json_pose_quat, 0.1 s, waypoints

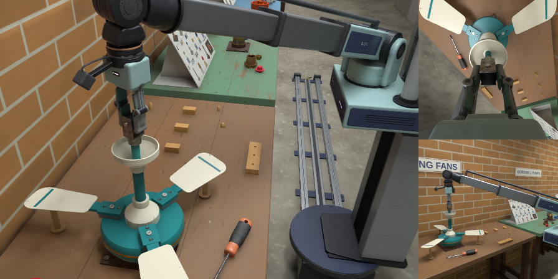R 683 729 1218, 0 0 -100, 87 -49 0, 30. Base. Camera 448 1361 1601, 11 -83 -54, -99 -14 2
{"arm": {"position": [0.683, 0.729, 1.218], "rotation": [0.001, 0.862, 0.507, -0.002], "gripper": 0.030}, "base": [0.000, 0.000, 0.000]}

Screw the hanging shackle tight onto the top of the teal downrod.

{"arm": {"position": [0.683, 0.728, 1.219], "gripper": 0.055}}
